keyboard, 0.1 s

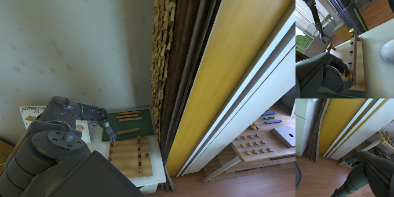R 312 862 -94, -3 100 -9, 31 10 94, 81, tips 13 -10 103, 18 89 104, 3 90 105, -11 90 102, -24 88 86. L -243 758 367, 1 100 1, -65 0 76, 17, tips 13 -24 104, 20 -54 105, 6 -52 105, -8 -34 49, -18 -33 44. Base. Head 35 45. Camera 1596, 0 70 71, 100 0 0

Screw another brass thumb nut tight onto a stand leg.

L> e10 x15
